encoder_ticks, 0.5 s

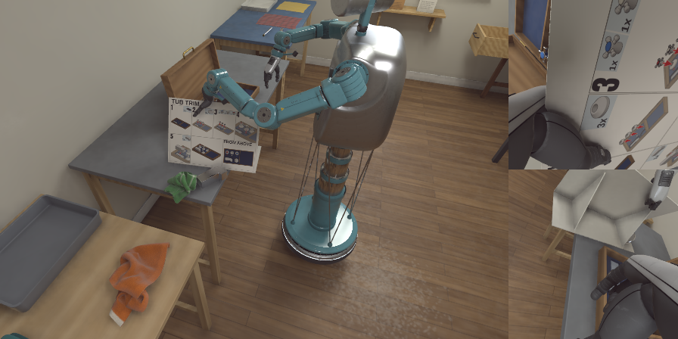R joints 61 61 -68 113 80 -61 -14, 419 -227 1013, -7 -12 -99, 48 86 -14, 40, tips 15 9 125, 15 84 125, 7 44 74. L joints 59 14 -39 66 30 -75 -71, 660 192 1031, 54 51 -67, -19 85 49, 0, tips 15 -36 125, 21 -46 124, 5 -48 123. Torso joints 412. Base. Camera 64 1240 1824, 21 -69 -69, -95 -30 1
2745,2743,1273,3329,2962,1351,1889,40,15,9,125,15,84,125,7,44,74,2719,2204,1606,2800,2391,1199,1240,0,15,-36,125,21,-46,124,5,-48,123,412,0,0,2048

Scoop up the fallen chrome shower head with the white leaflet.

2745,2744,1273,3330,2962,1351,1889,40,15,9,125,15,84,125,7,44,74,2724,2200,1608,2785,2397,1201,1233,0,19,-74,106,17,-21,108,5,-34,115,412,0,0,2048
